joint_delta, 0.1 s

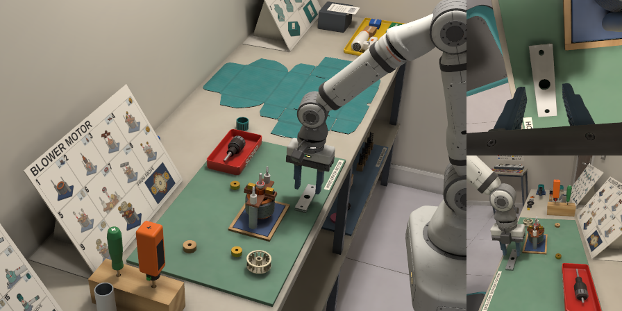R joints 8 9 128 0 43 -83, 436 -54 54, 0 0 -100, 97 -25 0, 44. Torso joints 344. Camera 421 1345 1067, 12 -82 -55, -99 -14 0

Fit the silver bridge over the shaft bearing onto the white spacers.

R500514508500478500500
